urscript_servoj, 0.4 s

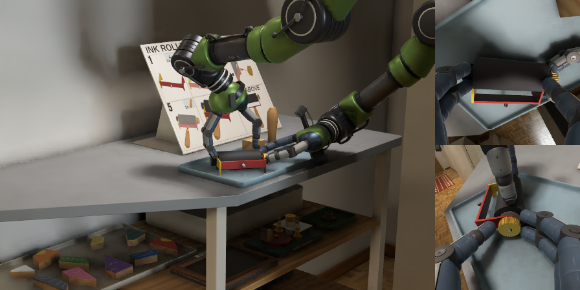R joints -9 18 30 85 -85 -24, 507 62 32, 49 82 -30, 82 -55 -16, 29, tips 0 -23 145, 12 23 147, -12 23 147. L joints -1 28 51 40 -105 59, 560 124 58, -7 -11 -99, -55 -82 13, 86, tips 0 52 146, 12 -51 146, -12 -50 146. Torso joints 748. Base. Camera -483 1368 473, 64 -73 -25, -75 -66 1
servoj([-0.1621, 0.3151, 0.5191, 1.4798, -1.4781, -0.4128]) # right
rq_move(197) # right
set_thumb([0.000, -0.023, 0.145]) # right
set_index([0.012, 0.023, 0.147]) # right
set_middle([-0.012, 0.023, 0.147]) # right
servoj([-0.0257, 0.4813, 0.8888, 0.7029, -1.8278, 1.0226]) # left
rq_move(81) # left
set_thumb([0.000, 0.052, 0.146]) # left
set_index([0.012, -0.051, 0.146]) # left
set_middle([-0.012, -0.050, 0.146]) # left
set_torso([0.748])
set_base([0.000, 0.000, 0.0000])

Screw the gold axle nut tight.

servoj([-0.2032, 0.1641, 0.8212, 1.3578, -1.2985, -0.4569]) # right
rq_move(194) # right
set_thumb([0.000, -0.024, 0.146]) # right
set_index([0.012, 0.024, 0.147]) # right
servoj([-0.0171, 0.5111, 0.7975, 0.7206, -1.8153, 0.9804]) # left
rq_move(82) # left
set_index([0.012, -0.049, 0.147]) # left
set_middle([-0.012, -0.051, 0.148]) # left
